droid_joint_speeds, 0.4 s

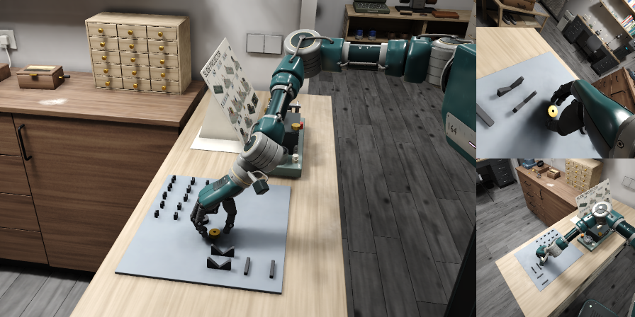R joints 88 30 -116 93 43 -53 88, 616 -57 33, 1 0 -100, 100 1 1, 36, tips 15 21 125, 24 72 125, 6 72 125, -10 41 66, -22 39 59. Torso joints 771. Base. Camera 672 781 695, -11 -87 -49, -99 12 2

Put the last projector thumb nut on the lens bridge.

[-0.03, 0.00, 0.00, -0.01, -0.03, 0.01, 0.01, 0.63, 0.000, 0.004, 0.000, 0.000, -0.004, 0.000, 0.000, -0.004, 0.000, 0.000, 0.000, 0.000, 0.000, 0.000, 0.000, 0.000, 0.000, 0.000, 0.000]
